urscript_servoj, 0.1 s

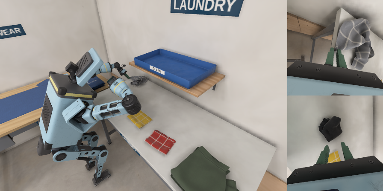R joints 143 46 -91 133 -99 84 0, 457 -146 150, 47 8 -88, 88 -3 47, 39. L joints 112 33 -74 41 102 -61 6, 767 309 18, 43 -43 -79, -2 -88 47, 10. Torso joints 324. Base. Camera -6 -1035 860, 48 65 -59, 78 -62 -6
servoj([2.4885, 0.7959, -1.5927, 2.3259, -1.7254, 1.4647, -0.0053]) # right
rq_move(165) # right
servoj([1.9548, 0.5753, -1.2936, 0.7227, 1.7774, -1.0698, 0.1025]) # left
rq_move(231) # left
set_torso([0.324])
set_base([0.000, 0.000, 0.0000])

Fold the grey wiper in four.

servoj([1.9580, 0.5766, -1.2903, 0.7157, 1.7787, -1.0767, 0.0954]) # left
rq_move(240) # left
